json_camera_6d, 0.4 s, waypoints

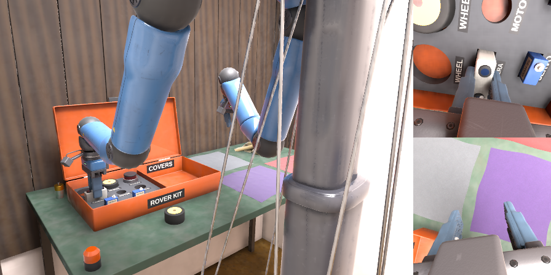R 128 -57 1269, 20 75 63, 90 11 -42, 63. L -375 186 1020, -1 97 24, 64 19 -74, 23. Base. Camera 492, 1 -97 -24
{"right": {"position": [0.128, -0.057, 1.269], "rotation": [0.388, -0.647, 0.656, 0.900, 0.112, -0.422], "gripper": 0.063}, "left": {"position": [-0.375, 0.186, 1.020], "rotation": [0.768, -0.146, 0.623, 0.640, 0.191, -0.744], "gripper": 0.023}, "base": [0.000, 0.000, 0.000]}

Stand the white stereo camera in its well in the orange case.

{"right": {"position": [0.128, -0.057, 1.269], "rotation": [0.388, -0.647, 0.656, 0.900, 0.112, -0.422], "gripper": 0.063}, "left": {"position": [-0.375, 0.193, 1.022], "rotation": [0.768, -0.147, 0.623, 0.640, 0.192, -0.744], "gripper": 0.000}, "base": [0.000, 0.000, 0.000]}
